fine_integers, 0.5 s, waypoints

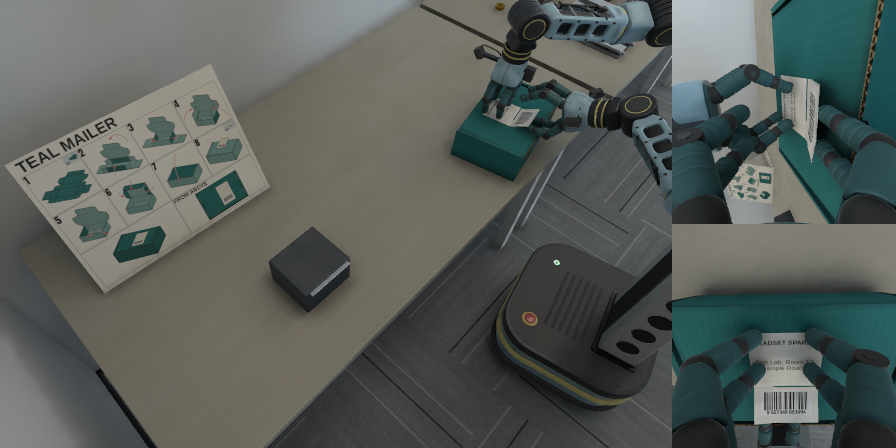R 468 -5 846, 2 0 -100, -1 -100 0, 37, tips 18 -27 131, 19 26 131, -19 27 131, -19 -26 131. L 390 -1 872, 91 -8 -41, -41 4 -91, 59, tips 19 37 131, 19 -38 131, -19 -38 131, -19 37 131. Base. Camera 276 957 1619, 33 -47 -81, -83 -56 -1
46816,-535,84580,-31398,111,-285,3706,1803,-2693,13099,1857,2633,13108,-1857,2655,13117,-1857,-2645,13126,38953,-95,87158,-14531,15966,-10239,5902,1876,3692,13072,1857,-3830,13078,-1857,-3827,13089,-1857,3708,13079,0,0,0

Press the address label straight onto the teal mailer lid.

46708,-646,83618,-31244,90,-27,3994,1818,-2757,13128,1857,2789,13271,-1857,2631,13127,-1857,-2637,13132,38953,-95,86558,-14577,15924,-10299,7412,1850,4947,13095,1857,-4129,13078,-1857,-4127,13089,-1857,6368,12689,-3,6,-1
